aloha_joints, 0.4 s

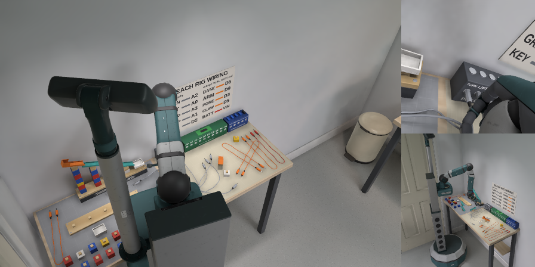R joints 11 63 125 -45 12, 486 -60 60, 5 12 -99, 94 -35 0, 0, tips 17 39 107, 19 51 108, 6 44 65. Torso joints 796. Base. Camera -613 160 1449, 66 -24 -71, -34 -94 1
[0.190, 1.099, 2.175, -0.794, 0.211, 0.00, 0.017, 0.039, 0.107, 0.019, 0.051, 0.108, 0.006, 0.044, 0.065, 0.796, 0.000, 0.000, 0.000]

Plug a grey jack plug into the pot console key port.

[0.200, 1.097, 2.176, -0.792, 0.208, 0.00, 0.018, 0.048, 0.102, 0.021, 0.043, 0.102, 0.006, 0.044, 0.063, 0.796, 0.000, 0.000, 0.000]
